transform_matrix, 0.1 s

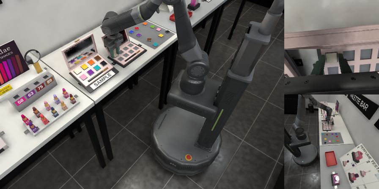R 541 87 886, 0 -1 -100, -24 -97 1, 35. Camera -49 921 1708, 28 -58 -77, -89 -45 1
matrix: 0.970 -0.243 -0.003 0.541 -0.243 -0.970 -0.006 0.087 -0.001 0.006 -1.000 0.886; gripper: 0.035

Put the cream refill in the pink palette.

matrix: 0.970 -0.243 -0.002 0.542 -0.243 -0.970 -0.006 0.087 0.000 0.006 -1.000 0.893; gripper: 0.043
